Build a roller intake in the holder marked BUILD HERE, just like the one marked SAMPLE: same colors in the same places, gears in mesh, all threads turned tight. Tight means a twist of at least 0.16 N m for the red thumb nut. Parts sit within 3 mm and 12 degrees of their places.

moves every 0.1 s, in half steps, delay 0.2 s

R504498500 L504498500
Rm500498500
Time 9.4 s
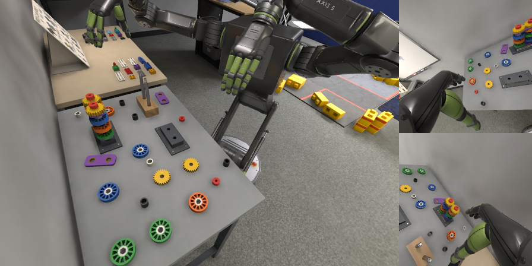C546 R433563413501600501444501417096t515488623i521606624m504606625r487607622l472604602e444562492 L530564366499600500557500582096t515512623i521394624m504394625r487393622l472396602e612536354

Ri498500500m500481499r500489501l500498501
R502496501i496500500m500456485r500458494l502476507 L502498501
Ri495500500m502444462r502436467l506446496
Rm502458456r503448447l507438468
Ri498500500m502481468r502475456l504461454
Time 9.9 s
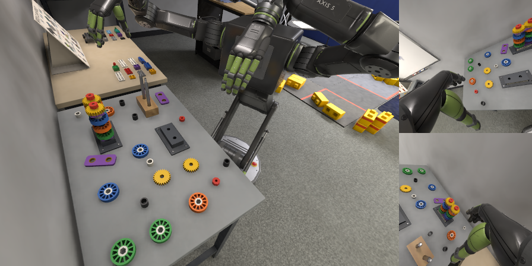C546 R433563413501600501444501417086t515488623i518605624m504574618r487579621l473590608e444562492 L530564366499600500557500582096t515512623i521394624m504394625r487393622l472396602e612536354

Rl502488462
Rm500499493
Rt500501500i499499500m500500495r500501495l501501494
R505496489t500505501i499496501l500500498 L509498496
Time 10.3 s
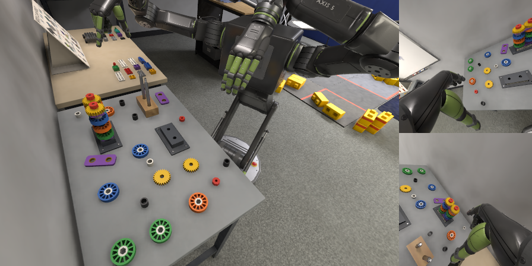C546 R433563413501600501443501418071t515488623i516605624m506543579r490539571l478539563e444562492 L530564366499600500557500582096t515512623i521394624m504394625r487393622l472396602e612536354

R504492470502500501500t500505501 L517498492
R505498442506498501500t500507502i500494502 L527498483
R507508420509496501500t500511502i501489502m500500498r500500498l500500498 L538498476
R507516408511496502500t500502500i500498500m501500500r500500499l501500500 L547500470
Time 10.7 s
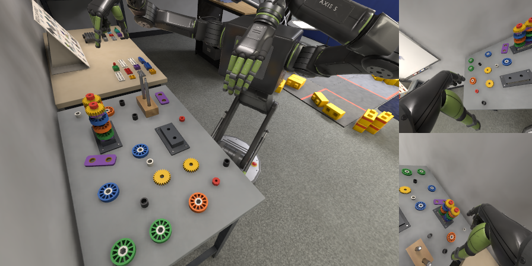C546 R433562409501600502444502417065t515492624i515602625m506544574r490540567l478539560e444561489 L531564365499600500557500582096t515512623i521394624m504394625r487393622l472396602e613537354

R506522403512496503500 L550500468
R506528403512496503500m500500501r500500501 L550498468
R506534405511494502500 L550498468
R504544413510494504500 L552498469
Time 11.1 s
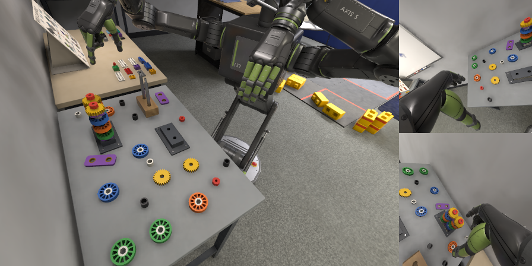C546 R434567389500599511446509416059t515496625i515598625m507544574r490540566l479539559e446558471 L541564358499600500557501582096t515512623i521394624m504394625r487393622l472396602e623541353

R504558420510496504500 L552498469
R504572432511496502500 L549498469e551518508
R502582443512494503500 L549498469e549516511
R500588453511494505500 L549496469
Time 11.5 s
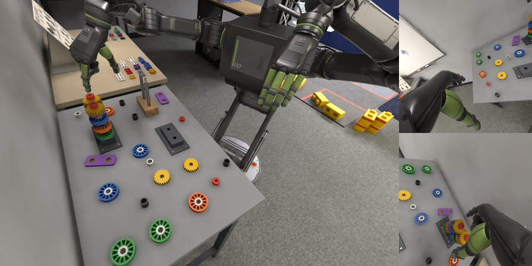C546 R435578370498598520449516415061t515495624i515599625m506544574r490540566l479539560e453558452 L552564350499600500557501582096t515512623i521394624m504394625r487393622l472396602e634546353

R501592463510494504500 L549498469
R501596472510494504500 L549498469
R501598479511494502500 L548498468
R501596487511494502500 L548498468
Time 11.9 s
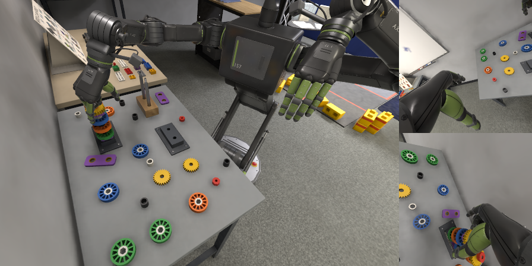C546 R435598360495596529453523415061t515495624i515599625m506544574r490540566l479539560e458564441 L563564343499600500557501582096t515512623i521394624m504394625r487393622l472396602e645550356

R501592491510494504500 L549496469500500500500
R500576496508496502500 L547496470
R500558500504496500500 L542498474
R499538502502498501500 L533498480
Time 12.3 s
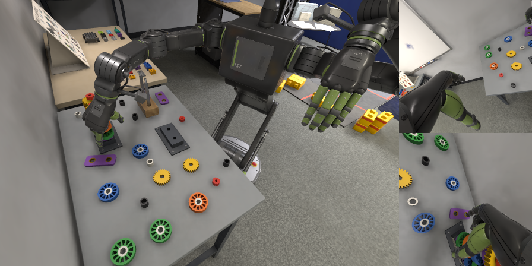C546 R435619357492593537456530415061t515495624i515599625m506544574r490540566l479539560e461573436 L574564335499600500557501582096t515512623i521394624m504394625r487393622l472396602e653555359

R499522502 L524498487
R499508502 L514498492
hold
hold
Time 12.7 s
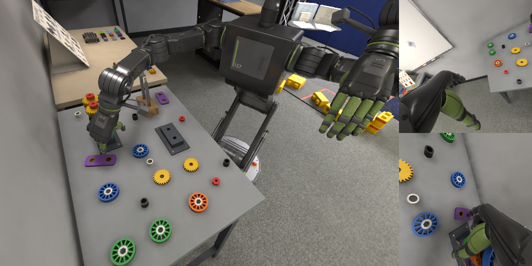C546 R435627357491592538457531415061t515495624i515599625m506544574r490540566l479539560e462577435 L581564330499600500557501582096t515512623i521394624m504394625r487393622l472396602e658558361

hold
R501498503
L500496504
R501496506 L499494506
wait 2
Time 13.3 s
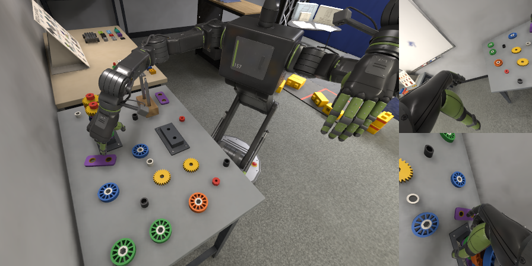C546 R435627357491592538457531415061t515495624i515599625m506544574r490540566l479539560e462577435 L581564330499600500557501582096t515512623i521394624m504394625r487393622l472396602e659559361

hold
hold
R501502503
R501508503502498501500
R501510503
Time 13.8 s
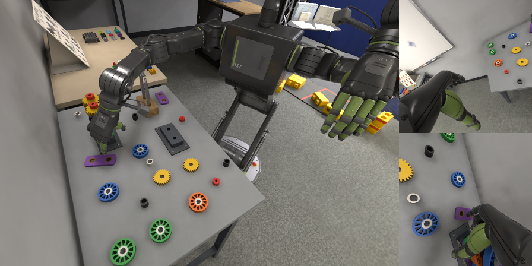C546 R435627357491592538457531415061t515495624i515599625m506544574r490540566l479539560e462577435 L581564331499600500557501582096t515512623i521394624m504394625r487393622l472396602e658558361

R502510501
R501510503
R501510503
R499508502
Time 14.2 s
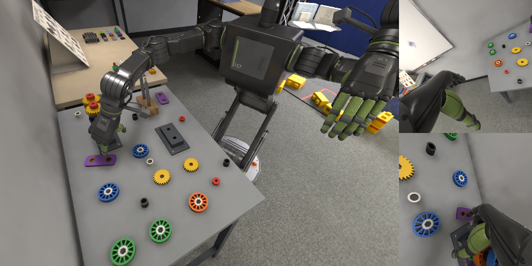C546 R435630357490592539458531415061t515495624i515599625m506544574r490540566l479539560e462578435 L581564331499600500557501582096t515512623i521394624m504394625r487393622l472396602e658558361

R499508502
R501510503
R501510503
R500508504
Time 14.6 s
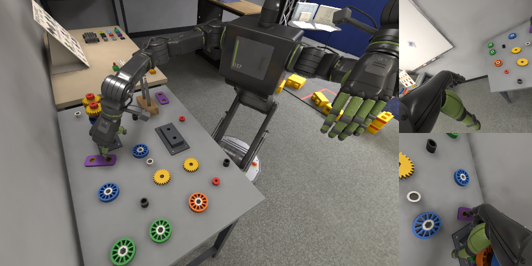C546 R435632357490592539458532415061t515495624i515599625m506544574r490540566l479539560e463579435 L581564331499600500557501582096t515512623i521394624m504394625r487393622l472396602e658558361

R500506504
R501498503
hold
hold
